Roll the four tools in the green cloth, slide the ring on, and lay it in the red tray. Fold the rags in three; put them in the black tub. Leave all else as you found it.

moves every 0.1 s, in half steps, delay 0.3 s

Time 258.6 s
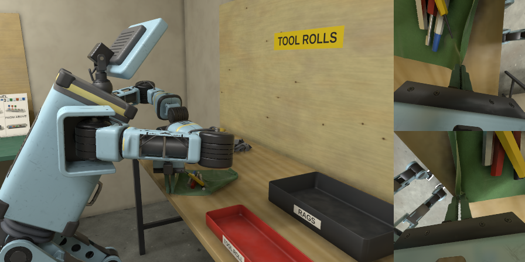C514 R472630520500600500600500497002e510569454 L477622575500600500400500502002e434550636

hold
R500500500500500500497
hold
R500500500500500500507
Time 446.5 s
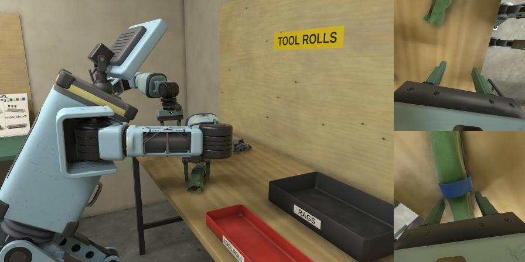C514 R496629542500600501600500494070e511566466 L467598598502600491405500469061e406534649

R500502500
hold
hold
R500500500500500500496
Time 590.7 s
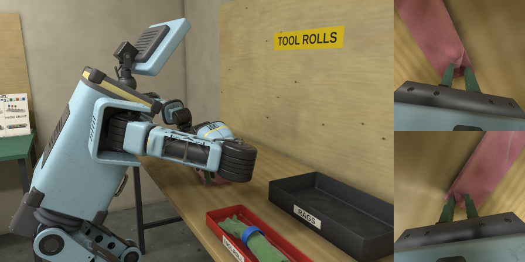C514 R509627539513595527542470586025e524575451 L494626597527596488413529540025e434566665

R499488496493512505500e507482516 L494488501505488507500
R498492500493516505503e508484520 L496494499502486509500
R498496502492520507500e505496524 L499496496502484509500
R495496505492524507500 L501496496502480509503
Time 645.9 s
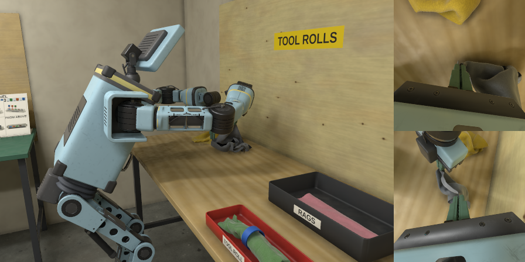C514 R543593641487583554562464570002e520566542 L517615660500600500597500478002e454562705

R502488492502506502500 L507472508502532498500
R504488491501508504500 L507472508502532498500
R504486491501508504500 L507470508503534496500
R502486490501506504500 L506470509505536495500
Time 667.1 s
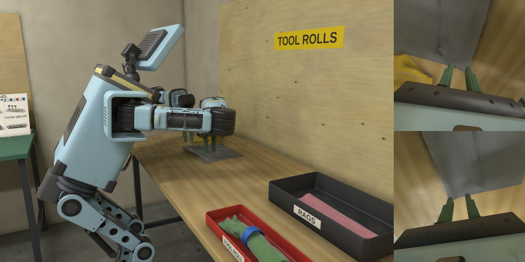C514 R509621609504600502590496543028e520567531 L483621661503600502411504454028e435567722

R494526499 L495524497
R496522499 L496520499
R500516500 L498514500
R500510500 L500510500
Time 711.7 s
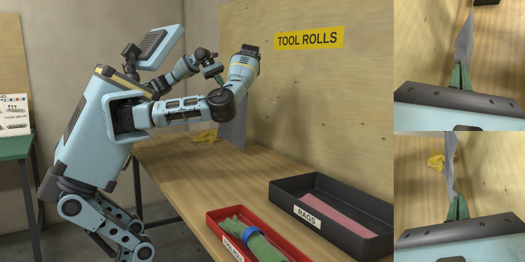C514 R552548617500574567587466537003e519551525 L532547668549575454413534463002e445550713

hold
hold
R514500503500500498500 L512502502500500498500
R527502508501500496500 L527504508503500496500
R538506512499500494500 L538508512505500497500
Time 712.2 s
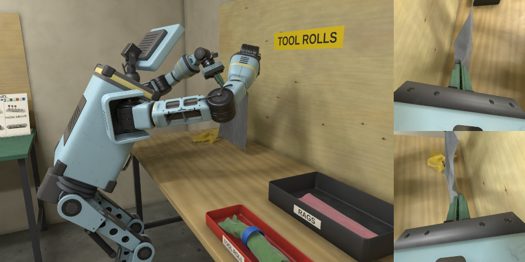C514 R552548617500574567587466537003e519551525 L532547668549575454413534463002e445550713

R544510515499500494500 L544508515505498497500
R544512515500502492500 L543512517505498495500
R541516517500502492500 L541516517508498493500
R536520516498502491500 L536520516507498495500
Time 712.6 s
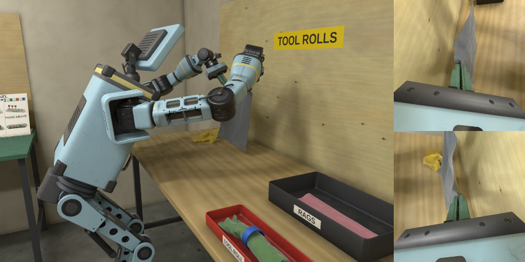C514 R559549619503574567585463537003e520550530 L539548670550575456414537463002e448550710

R524524511497502493500 L524522511507498495500
R507526504 L507526504504498499500
R491528496498502500500 L491528496504498503500
R480530490496502501500 L479532492503498505500
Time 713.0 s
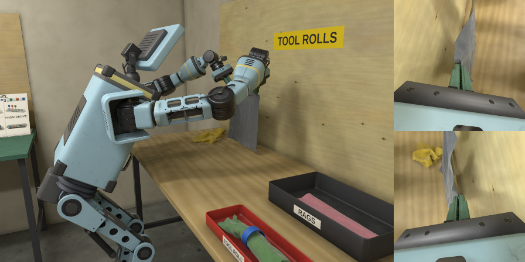C514 R567553622508575566583459537003e520551534 L547552673554575461416541464002e451550706

R472534486493502503500 L470534488503498507500
R462534484491502504500 L462534484500498508500
R455536480491502506500 L455534480500498510500
R444534476490502508500 L444534476501498515500
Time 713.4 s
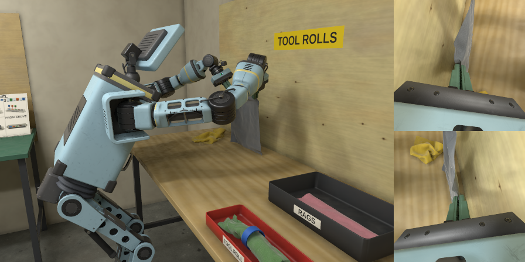C514 R563560621509577563584460537003e520555530 L543559671552577463416540464002e449554709

R436536472490502510500 L436536472501498516500
R435536470489502512500e496510462 L435536470499498514500e474514525
R435540470489502512500e494508462 L434538472499498514500e477512524
R436540472488502510500 L434538474501498516500e480512518
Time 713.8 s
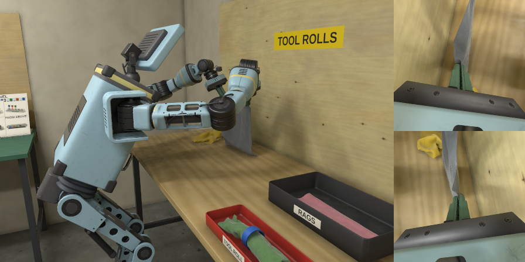C514 R552568616506582557587468538003e519559522 L531567666545582465413532462002e445559714

R438538473488500508500 L436536472501500515500e483510513
R438544473488500510500 L438544473503500515500e483514513
R438542473488500510500 L440544473503498515500e483514513
R440546473488500510500 L440546473501500516500
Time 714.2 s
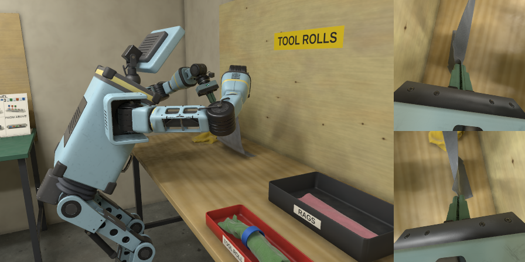C514 R538577610500586550589477538003e518561515 L517575660537586466411522461002e440562719

R444542474488502508500 L442540476501500516500
R446544476486502509500 L444542476503500517500
R448540477486500509500 L448540477503500517500
R450540477487500512500 L450540477501500516500
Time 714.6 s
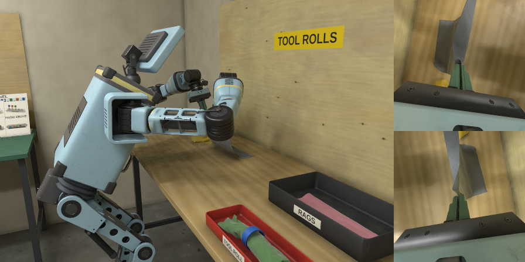C514 R525586604495590543591486539003e516564509 L504585655527590467409513461002e437565721

R450540477487500512500 L451540480501500516500
R451540480488500510500 L453538480501500516500
R451540480488500510500 L451540480501500516500
R452542478485498511500e497508495 L450542477501500516500e498510500
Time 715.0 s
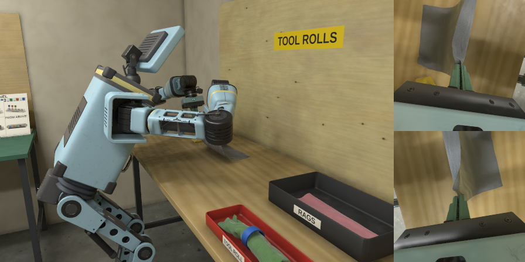C514 R514595599488593534592497539003e515567507 L493594650516593468408503461002e436568721

R452544478485498511500 L450544477503500517500
R457540481488500510500 L457538481501502516500
R466530485490500510500 L466530485501502515500
R483514492 L481514492500500508500
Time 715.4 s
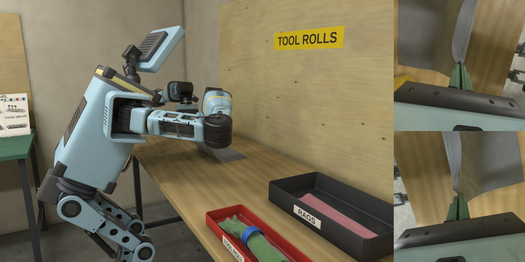C514 R503604595481595524591508540003e515570506 L483603645505595470409492460002e435571721

R495506497
L500500502
R500500500
hold
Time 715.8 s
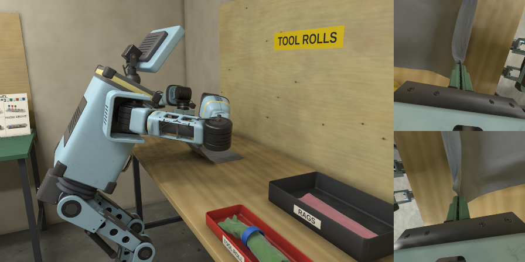C514 R498608593477595520591514539003e514572506 L478607643498595470409486461002e435574721

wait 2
R499504504496502499500 L498506502504496501500
R498510508495506497500 L495514505506490501500
R500518512495510495500 L492522509508484502500
R499524514493512494500 L489526512508482502500
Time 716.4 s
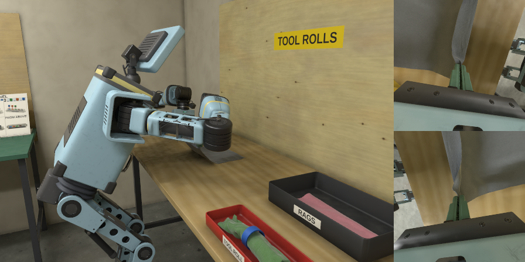C514 R498608593477595519591514538003e515572507 L478607644499596471410486459002e435574721

R501524515493512494500 L490526510508480502500
R505520513495512493500 L494522507508480500500
R512514511495514493500 L503516507508480500500
R516508510495516495500 L511510508508482502500
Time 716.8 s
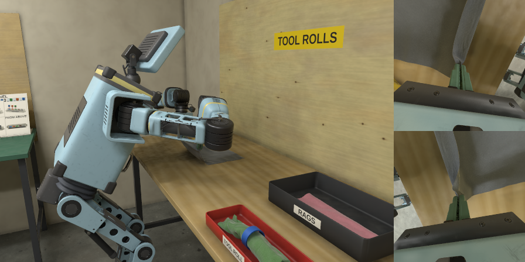C514 R498613596483597516595512530003e516573511 L476613646501597476416488447002e434575722

R522506511495516495500 L518506510508482502500
R526506512495516495500 L526506514508480500500
R528506514495518495500 L528506514508480500500
R528506514495518495500e506488520 L528506514508480500500
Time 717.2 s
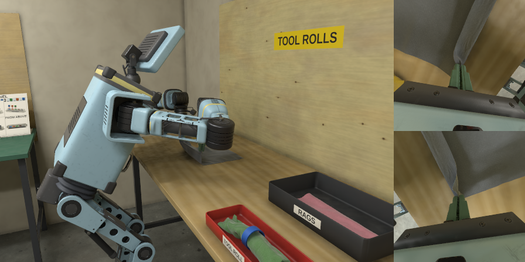C514 R502615598489598514598509519003e517573514 L478615647504598482424491435002e435575721

R528508514495518493500e505494515 L528508514508480500500
R528510514497518493500e503500515 L526510514508480500500
R526512514497518493500 L524512511506482499500
R524514513497520493500 L524512511506482499500
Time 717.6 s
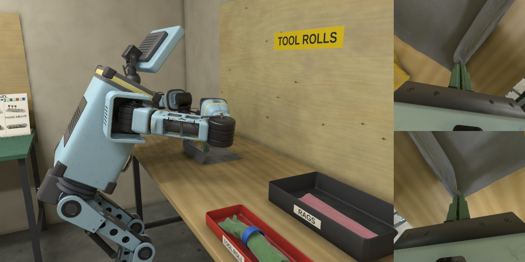C514 R508617601495599512600505506003e518572518 L484617650506599489435495424002e437575719

R524514513497520493500 L522514511507482497500
R522516511497518493500 L522514511507482497500
R520514510497516493500 L518514510507484497500
R520514510497514493500 L518512510509484498500e512492492
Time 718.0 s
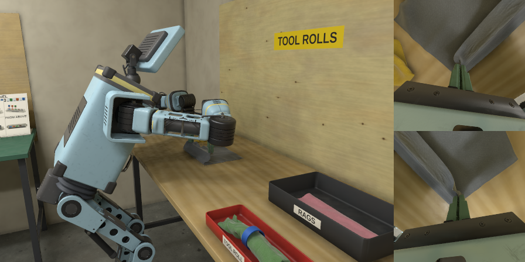C514 R513620604501600510600500491003e519573522 L489619653508600495446500416002e440575717

R520516510498514491500 L517512508509484498500e512494492
R516514510500514492500 L517512508507486495500
R513510507500512492500 L513510507507488497500
R509508504499510494500 L507506504505492497500
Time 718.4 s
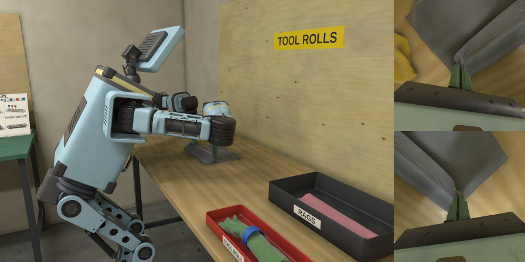C514 R518623606508599507597493478003e519574525 L494623655511599502459506409002e442574716

L504502501502496498500
hold
L500500500
hold
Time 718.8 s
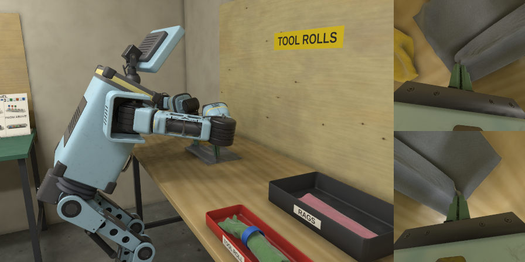C514 R520625607512599506596490473003e519574527 L495624656512599506463510407002e443575715

R500500500500502500500
R500504502500504502500 L502504502500500502500
R497510504497506505500 L501510504497500504500
R497514505496510507500 L503514507497500505500
R497516505496510507500 L503516507496498507500
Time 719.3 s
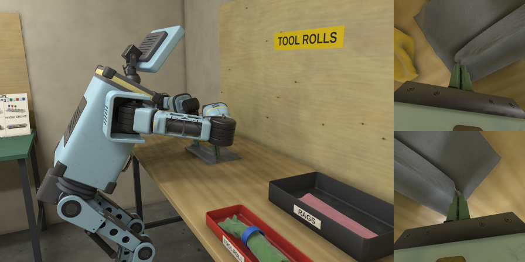C514 R520625607512599506595490472003e519575527 L495624656511599506463509407002e443575715

R498516502496508507500 L501516504496500507500
R498514502498506508500 L500514502496500507500
R498510502499504506500 L500510502497500505500
R498508502497504504500 L500508500499500506500
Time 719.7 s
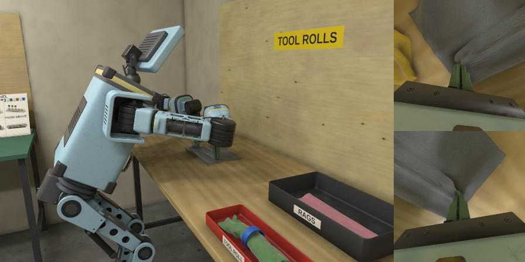C514 R519628608506600502594495466003e519576530 L496627657506600503463505407002e443577714

R498506500497502504500
hold
hold
hold
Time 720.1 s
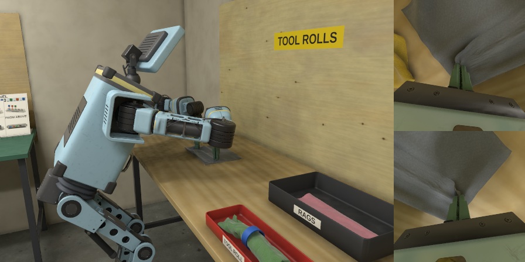C514 R518630608503600501593498463003e519578531 L496629657502600502463502407002e443578714

R502500498500500500506 L502502502500500500507
R506500499500500500513 L501502504500500500514
R507500497 L503500507
R507500497500500500508 L502500509498500500507
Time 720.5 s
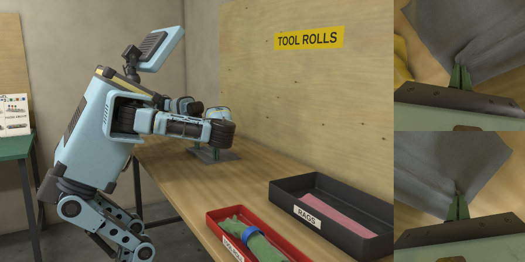C514 R519630608503600501593498463007e519578531 L496629658503600502463502407009e443578714

R509500498 L502500509
R509500498500500502507 L503500507500500502508
R507500497 L503500505
R507500497 L503500505500500502500
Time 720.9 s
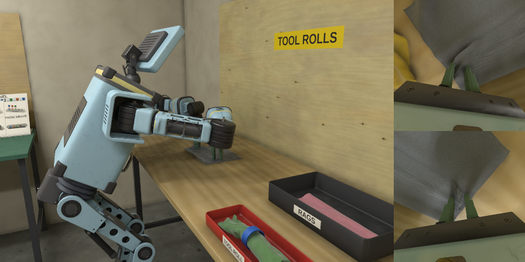C514 R520630608502600501593498463030e519577530 L496629659502600501463502407030e442578715

R504498499 L501498504
R502494500 L503494505
R508484502 L509484506
R513476505500500502500e504478509 L515476507
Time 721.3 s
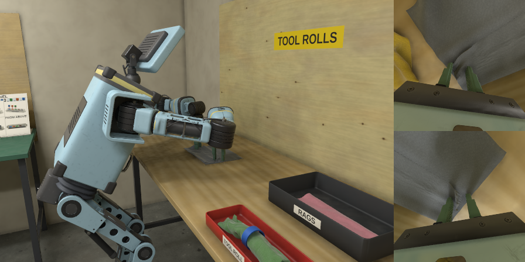C514 R522630607502600501593499463031e519577530 L497629660501600501463501407031e442578715

R518470510e505474515 L523470507500500502500
R522466513500500502500e503482513 L529466510
R520470510 L527472510500500502500
R515478507 L519480508
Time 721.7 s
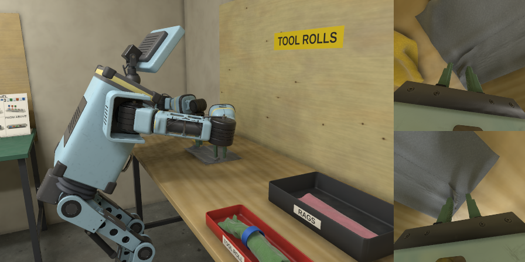C514 R524625608501600500593499463031e520574531 L500624662501600500463501407031e444575714

R507488504 L509488504
hold
L500500500
hold
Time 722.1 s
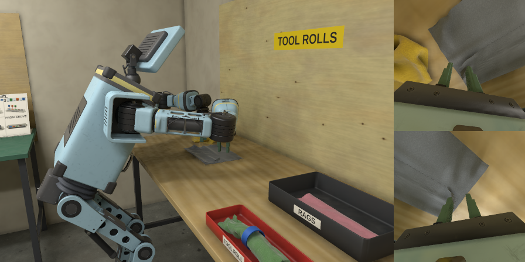C514 R527620610500600500593500463031e520572533 L504619663500600500463500407031e446573713

R498500500 L498502498
R488504500 L488504491
R473510501 L475508483
R455516501500500502500 L461514473
R444518503 L452520467e491508506
R447522501 L456522468
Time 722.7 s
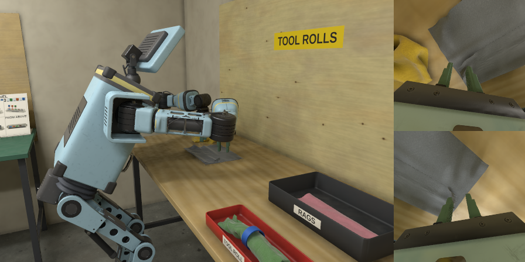C514 R526621610500600500593500463031e520572533 L502620662500600500463500407031e445573713

R459522502 L464520474
R477522501 L479522483
R487522501 L488522489
R496518501 L495518495
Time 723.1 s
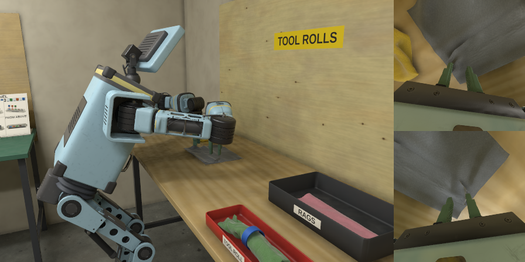C514 R515625610500600500593500463031e520576533 L493624656500600501463501407031e443576714

R498516500 L498516498
R502510498 L502510502
R507506495 L505506505
R513502495 L510502510
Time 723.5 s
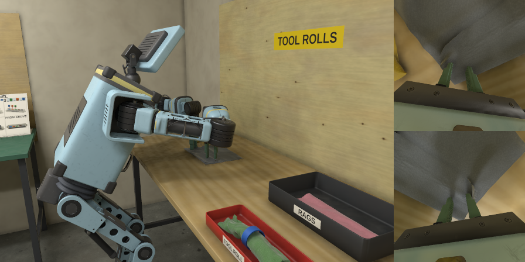C514 R513629611500600500593501463031e519578534 L491629654500600501463500407031e443578714

R518500493 L514500513
R522500492 L517500516
R524500493 L521500519
R524500491 L522500521
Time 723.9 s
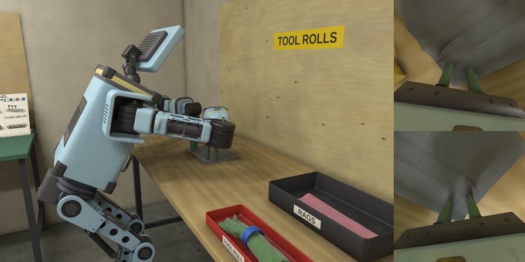C514 R514630610499600500593501463031e519578532 L492630655500600500463500407031e443578714

R524500491 L520500523
R522500490 L518500520
R520500492 L517502518
R515500495e502490498 L514502513
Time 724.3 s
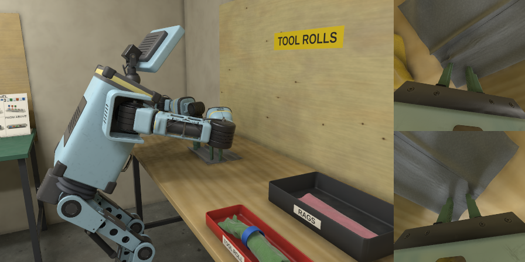C514 R519630608499600500593501463031e519578530 L497630659500600500463500407031e443578714

R511500496 L509500508
hold
hold
hold
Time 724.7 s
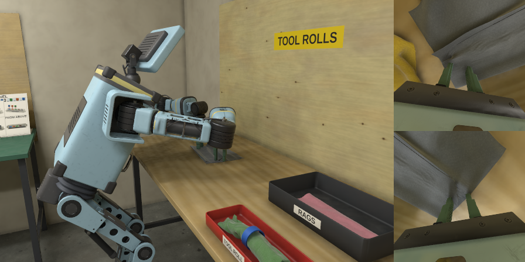C514 R523630606499600500593501463031e519576529 L500630662500600500463500407031e443578714

R505494503 L507494504
R513486505 L517488508
R523482509 L524482511
R528482512 L530482514e511480494
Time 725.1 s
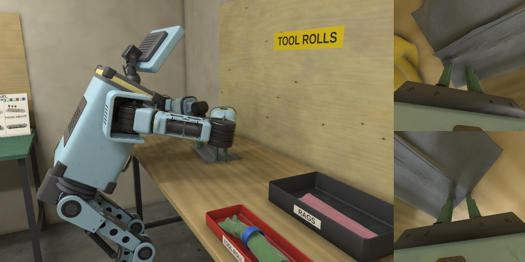C514 R524630606499600500593501463031e519576529 L501629663500600500463500407031e443578714

R534488515 L538488516
R538494516 L541494517
R543496519 L547498520
R548496524498500498503 L551496521500500500500
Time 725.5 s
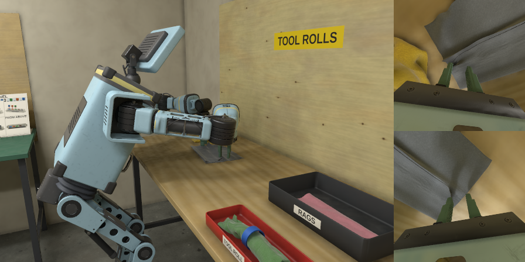C514 R530626609499600500593501463031e520574532 L507626666500600500463500407031e446574712

R548498524 L549498520
R543500521 L545498518
R533498517 L536500514
R522498511 L523500509
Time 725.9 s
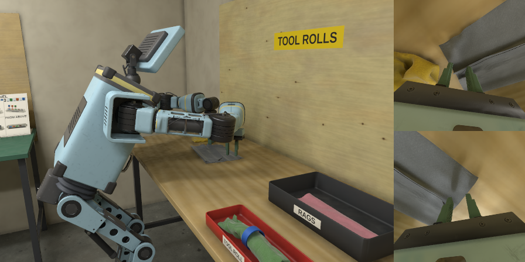C514 R540626613499600499593500463034e520573539 L517625670499600500463500407031e450574707

R511500506 L511500504
hold
hold
hold
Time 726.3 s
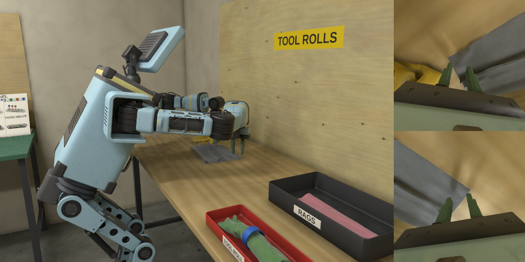C514 R545626616500600499593500463034e520573543 L523625672499600500463500407031e453573704

R502506500 L504506501500504500500
R504512503 L507512504502506500500
R505518505 L507518504502508498500
R505518505 L507520504502506498500
R504516503 L504516503
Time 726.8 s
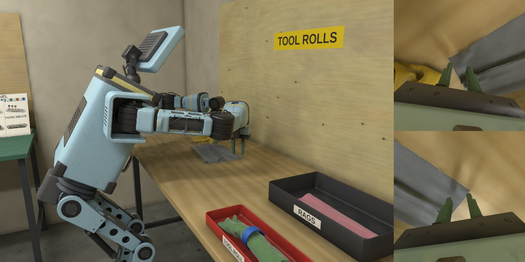C514 R545626616500600499593500463034e520574544 L524626672500600500462500408031e454574704

R502512500 L502510500
R500508498 L500506500
R500504500 L500504500
R500502500500500500497 L500502500
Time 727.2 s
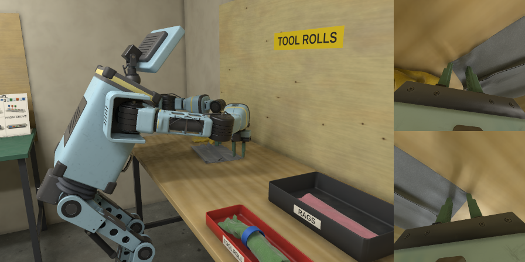C514 R546630617500600499593500463034e519575545 L525629673500600502459501409031e454575703

R500500500500500500509
hold
hold
hold
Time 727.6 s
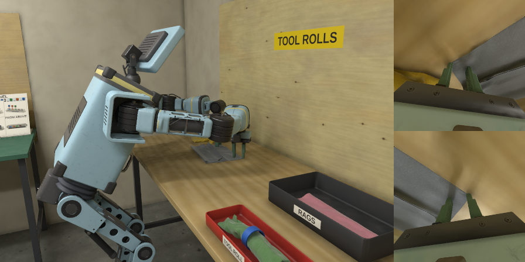C514 R546631617500600499593500463031e519576545 L525630673500600502459502409031e454575703

hold
R500502500 L500502500
R500506500 L500504500
R500508500 L500506500
R500510500
R500510500500500500500 L500508500
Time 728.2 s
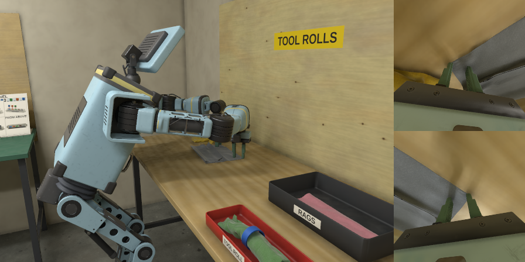C514 R546631617500600500593500463033e519576545 L525630673500600502459502409031e454575703

hold
R500510500500500500494 L500508500500500500496
hold
R500508500500500500490
hold
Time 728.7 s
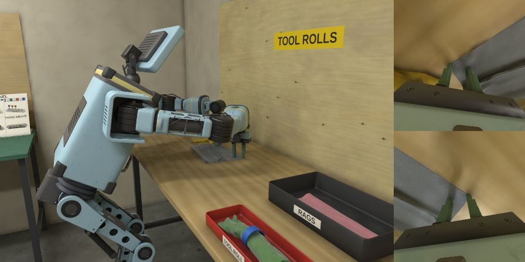C514 R546631617500600500593500463029e519576544 L525630673501600501459502409031e454575703

R500510498500500502506 L500510500500500502496
L500508500
R498510500500500500494 L500508500502500500496
hold
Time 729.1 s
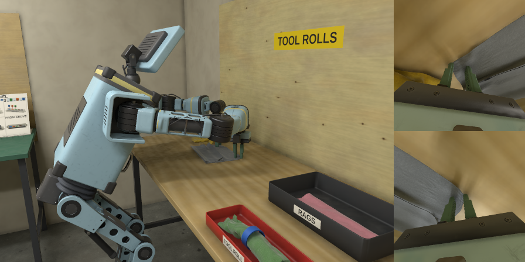C514 R546631617500600500593500463025e519576544 L525630673500600501459501409024e454576703

R498510500498500500496 L500510500500500500496
R498508500
R498510500500500502496 L498508500500500502495
hold
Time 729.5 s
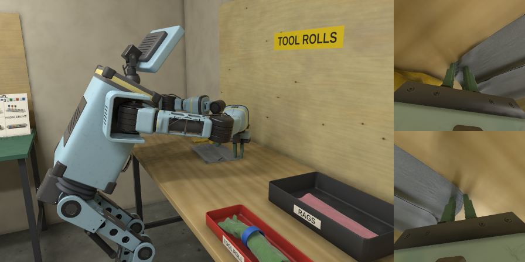C514 R545631617501600500593499463017e519576544 L525630673501600501459502409017e454576703

R498510500500500502496 L500508500502500500497
R496508499
R496510499500500500495 L498510500500500500495
R496510499
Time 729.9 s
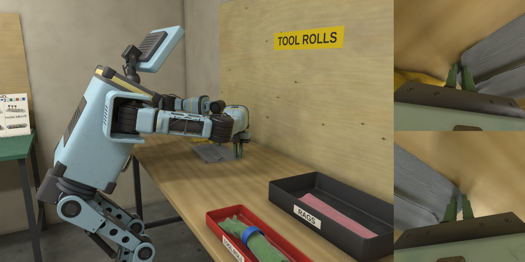C514 R545631617500600500593500463009e519576544 L525630672501600501459502409009e454576703

hold
R498510502 L498508500
hold
hold
